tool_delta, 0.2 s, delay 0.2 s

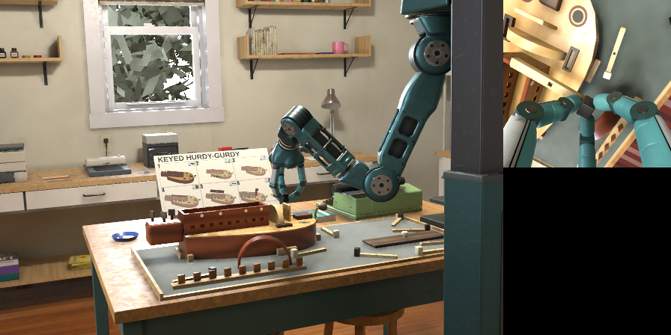R 85 314 1603, -5 98 19, 26 19 -95, 17, tips 0 -16 152, 15 9 152, -14 8 152. Base. Camera 503, 0 14 99, 100 3 0

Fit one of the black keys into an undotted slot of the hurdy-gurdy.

R409545497500497491485t500505498i493496497m507496496 B500500500
